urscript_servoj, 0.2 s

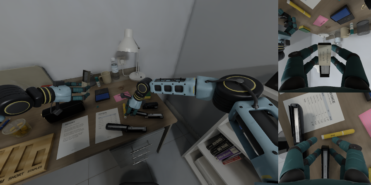R joints 98 15 -110 82 113 -51 58, 493 64 65, 0 41 -91, 100 1 0, 35, tips 18 -26 131, 19 26 131, -19 19 133, -19 -16 132. L joints 102 99 -95 136 77 -37 -72, 491 273 243, 79 -37 -49, 43 90 1, 29, tips 19 22 130, 19 -23 130, -19 -22 131, -19 23 131. Torso joints 586. Base. Head 0 42. Camera 137 2 543, 74 0 -67, 0 -100 0
servoj([1.7056, 0.2610, -1.9267, 1.4396, 1.9773, -0.8947, 1.0124]) # right
rq_move(174) # right
set_thumb([0.018, -0.026, 0.131]) # right
set_index([0.019, 0.026, 0.131]) # right
set_middle([-0.019, 0.019, 0.133]) # right
set_ring([-0.019, -0.016, 0.132]) # right
servoj([1.7847, 1.7317, -1.6657, 2.3676, 1.3386, -0.6437, -1.2521]) # left
rq_move(190) # left
set_thumb([0.019, 0.022, 0.130]) # left
set_index([0.019, -0.023, 0.130]) # left
set_middle([-0.019, -0.022, 0.131]) # left
set_ring([-0.019, 0.023, 0.131]) # left
set_torso([0.586])
set_base([0.000, 0.000, 0.0000])
set_head([0.0009, 0.7316])

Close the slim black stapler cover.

servoj([1.6844, 0.4126, -1.8508, 1.5403, 2.0206, -0.8458, 0.9327]) # right
set_middle([-0.019, 0.012, 0.131]) # right
set_ring([-0.019, -0.008, 0.129]) # right
servoj([1.7849, 1.7316, -1.6654, 2.3682, 1.3372, -0.6446, -1.2504]) # left
rq_move(223) # left
set_thumb([0.019, 0.016, 0.129]) # left
set_index([0.018, -0.014, 0.128]) # left
set_middle([-0.020, -0.014, 0.129]) # left
set_ring([-0.020, 0.015, 0.128]) # left
set_head([0.0025, 0.7322])
